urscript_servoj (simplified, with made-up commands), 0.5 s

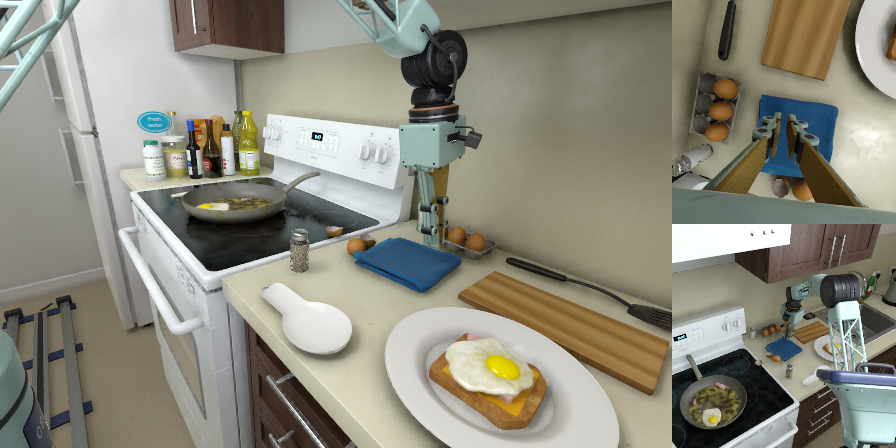R joints 20 34 91 -2 46 65, 840 -305 998, 15 -8 -99, -98 -12 -14, 12. Torso joints 16. Base. Camera 251 -646 1259, 62 70 -35, 75 -65 4
servoj([0.3494, 0.5855, 1.5872, -0.0384, 0.8026, 1.1315])
rq_move(238)
set_torso([0.016])
set_base([0.000, 0.000, 0.0000])

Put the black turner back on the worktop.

servoj([0.1908, 0.5167, 1.7100, -0.0288, 0.8095, 1.1780])
set_base([0.000, 0.000, -0.0001])
